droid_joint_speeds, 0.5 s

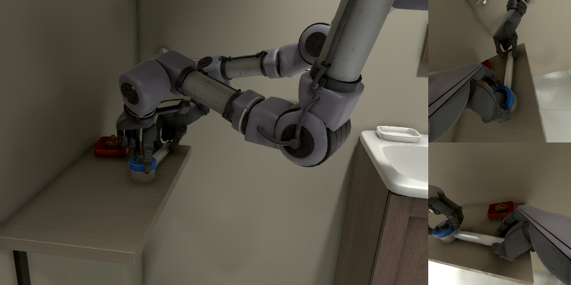R joints 39 -9 37 50 -59 -26, 592 18 20, -31 64 -71, 90 43 0, 14, tips 15 31 124, 21 58 125, 5 61 125, -12 43 56, -28 41 51. L joints 10 -8 94 12 -73 -35, 521 159 43, 0 0 -100, -83 56 0, 56, tips 15 -11 125, 24 -81 125, 5 -83 126, -11 -40 66, -27 -38 60. Torso joints 581. Base. Camera -115 749 415, 56 -75 -35, -79 -61 4

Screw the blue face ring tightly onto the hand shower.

[0.00, 0.00, 0.01, 0.00, 0.00, 0.00, 0.99, 0.000, 0.000, 0.000, 0.000, 0.000, 0.000, 0.000, 0.000, 0.000, 0.000, 0.000, 0.000, 0.000, 0.000, 0.000, 0.56, 0.22, -0.70, 0.76, -0.87, -1.68, 0.61, 0.004, -0.061, -0.014, -0.003, 0.031, -0.005, 0.000, 0.035, -0.010, 0.000, 0.000, -0.009, 0.000, 0.000, -0.005, 0.000, 0.000, 0.000, 0.000]
